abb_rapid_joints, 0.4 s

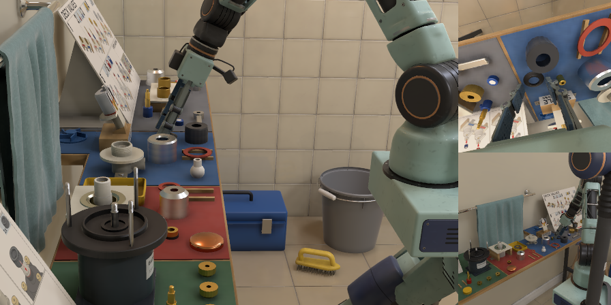R joints 50 33 5 100 30 33 -72, 495 -357 24, 42 2 -91, -4 100 0, 54. Torso joints 218. Base. Camera 466 1103 521, -7 -93 -36, -100 7 3
MoveAbsJ [50.4,33.2,5.4,100.4,29.5,33.3,-71.9], vmax, fine, tool0;
g_MoveTo 54.0;
Set_torso [217.9];
Set_base [0.0,0.0,0.0];

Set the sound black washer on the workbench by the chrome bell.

MoveAbsJ [50.4,33.5,5.5,100.6,29.6,32.7,-72.1], vmax, fine, tool0;
g_MoveTo 37.8;
